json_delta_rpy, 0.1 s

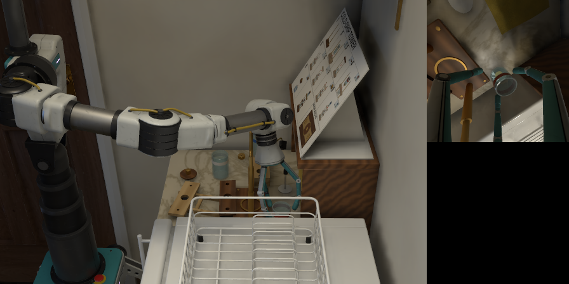R 709 -132 64, 16 -29 -94, 46 -83 33, 82, tips 0 -47 200, 41 23 200, -41 23 200. Base. Camera 648 -1399 1134, -8 83 -55, 100 6 -4

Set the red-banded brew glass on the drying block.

{"arm": {"grip": 0.41, "index": {"index_x": -10.0, "index_y": -6.1, "index_z": 0.2}, "middle": {"middle_x": 10.0, "middle_y": -6.1, "middle_z": 0.2}}}
